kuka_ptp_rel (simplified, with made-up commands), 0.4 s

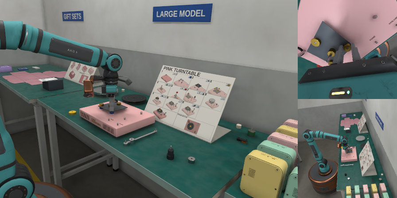R joints -37 -12 120 0 72 -151, 423 274 82, 0 0 -100, 13 -99 0, 23. Base. Camera 579 -756 460, 2 95 -30, 100 -1 3

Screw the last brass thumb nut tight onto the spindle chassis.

PTP_REL {A1 0.05, A2 0.05, A3 -0.04, A4 0.06, A5 0.13, A6 11.26}
GRIP(0.0)
